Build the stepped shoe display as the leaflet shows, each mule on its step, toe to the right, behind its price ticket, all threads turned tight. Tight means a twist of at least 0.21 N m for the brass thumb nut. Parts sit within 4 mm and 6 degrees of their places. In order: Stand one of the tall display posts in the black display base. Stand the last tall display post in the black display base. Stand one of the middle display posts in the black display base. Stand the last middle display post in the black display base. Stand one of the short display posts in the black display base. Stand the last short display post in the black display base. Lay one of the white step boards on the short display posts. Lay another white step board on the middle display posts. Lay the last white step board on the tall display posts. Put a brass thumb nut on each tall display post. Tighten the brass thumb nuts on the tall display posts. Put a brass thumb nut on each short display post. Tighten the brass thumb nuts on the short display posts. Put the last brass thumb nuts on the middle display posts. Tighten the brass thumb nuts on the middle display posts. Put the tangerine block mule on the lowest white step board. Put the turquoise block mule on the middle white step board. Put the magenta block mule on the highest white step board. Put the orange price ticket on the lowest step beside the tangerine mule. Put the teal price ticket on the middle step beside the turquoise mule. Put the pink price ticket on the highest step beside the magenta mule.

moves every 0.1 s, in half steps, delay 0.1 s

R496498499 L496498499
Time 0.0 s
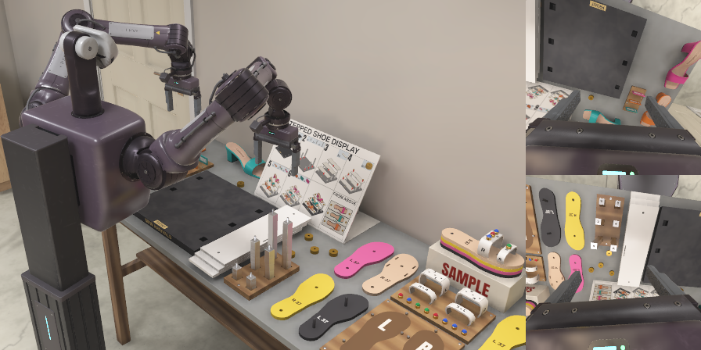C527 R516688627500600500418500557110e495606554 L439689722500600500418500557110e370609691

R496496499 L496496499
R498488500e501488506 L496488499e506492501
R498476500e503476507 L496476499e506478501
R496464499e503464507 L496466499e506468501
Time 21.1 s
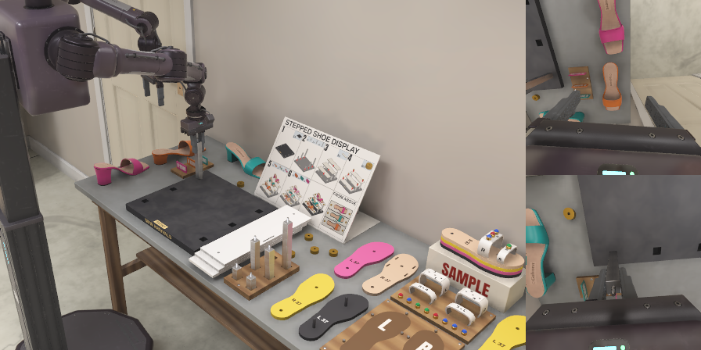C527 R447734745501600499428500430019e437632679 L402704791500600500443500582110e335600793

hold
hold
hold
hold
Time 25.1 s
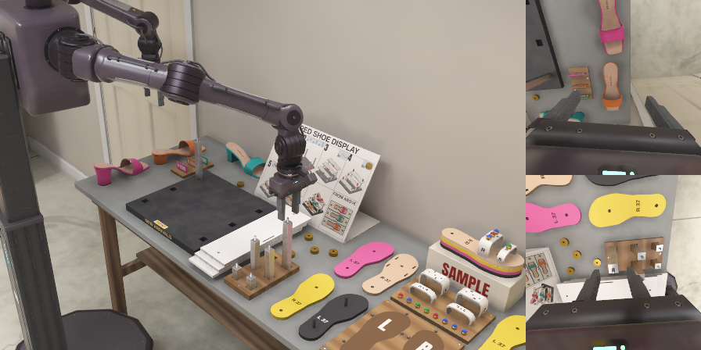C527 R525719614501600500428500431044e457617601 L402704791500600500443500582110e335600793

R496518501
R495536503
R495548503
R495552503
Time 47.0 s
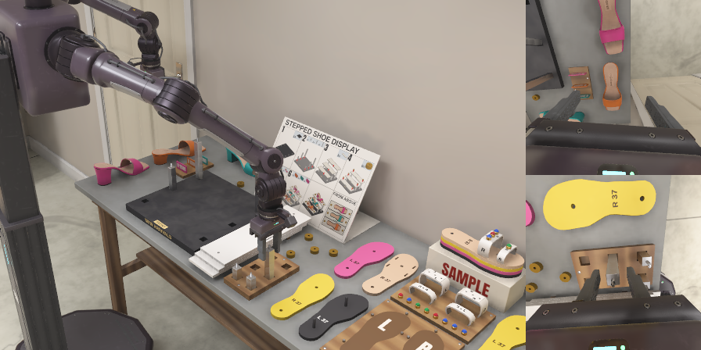C527 R512746602500600500428500431044e453626595 L402704791500600500443500582110e335600793

R496514499
R494502499
hold
R498496502500500500460
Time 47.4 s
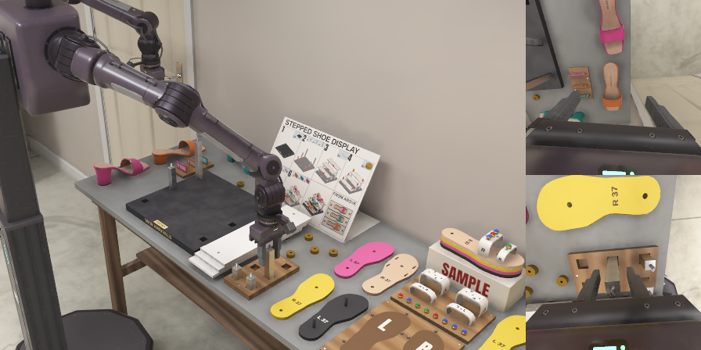C527 R512749602500600500428500431044e453629597 L402704791500600500443500582110e335600793

R498496502500500500460
R498498502500500500460
R496498499500500500461
hold
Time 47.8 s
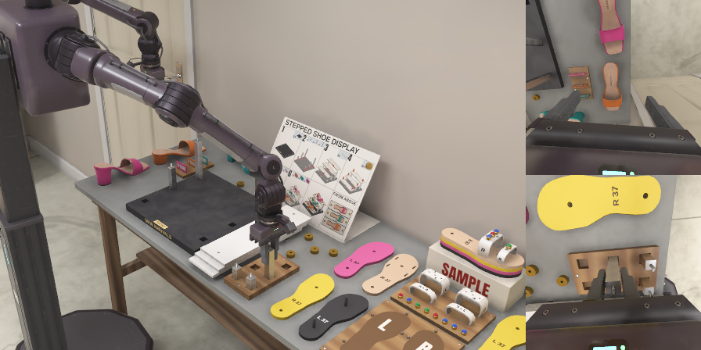C527 R512749602500600500428500431020e453630598 L402704791500600500443500582110e335600793

hold
R496492501
R498472502
R497452504
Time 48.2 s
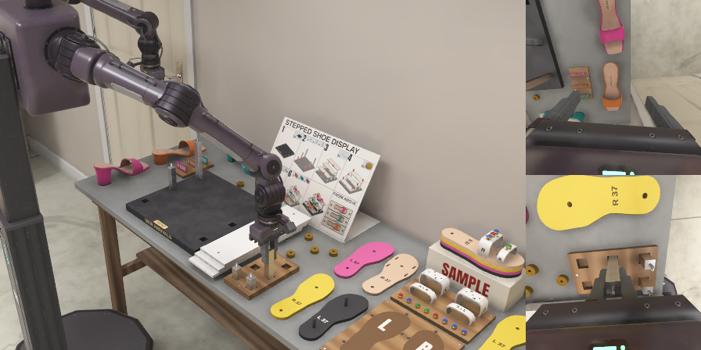C527 R512748602500600500428500431019e453629597 L402704791500600500443500582110e335600793

R489440514502500500500
R480440531504500501500
R470458556506500499500
R460478576508500499500
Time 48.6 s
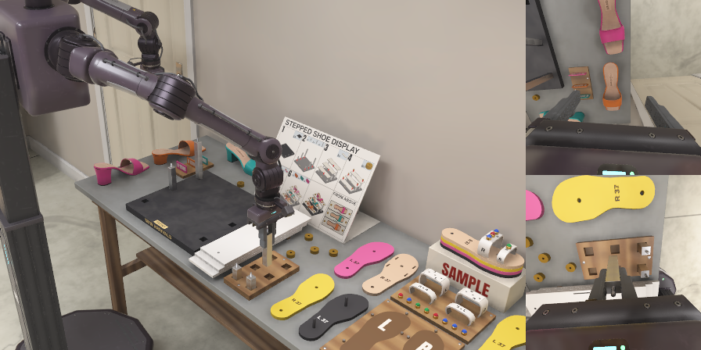C527 R509737607500600502428502431019e451622590 L402703791500600500443500582110e335600793

R456488588508500499500
R453492591510500500500
R453492593510498500500e507498507
R453492591510500502500e506494511
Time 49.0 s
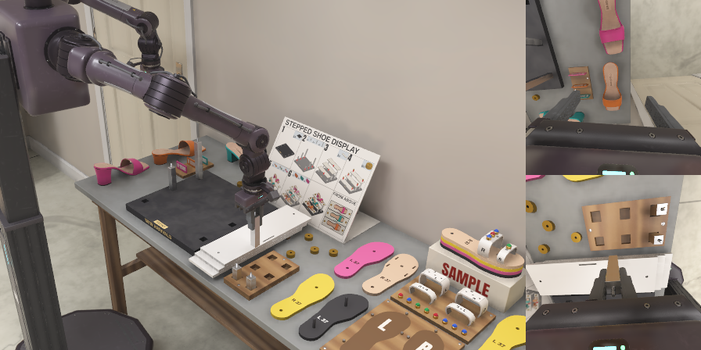C527 R500735626501600509428507431019e449620586 L402704791500600500443500582110e335600793

R453490593510500500500
R451492593510500500500
R453492591510498500500
R456494590510498500500
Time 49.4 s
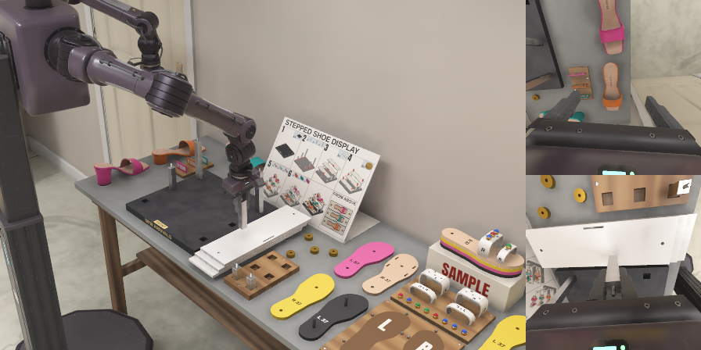C527 R490733647501599516428512432019e450619588 L402704791500600500443500582110e335600793

R459508580510500500500
R466526563
R481536537504500501500
R491538515e511514528
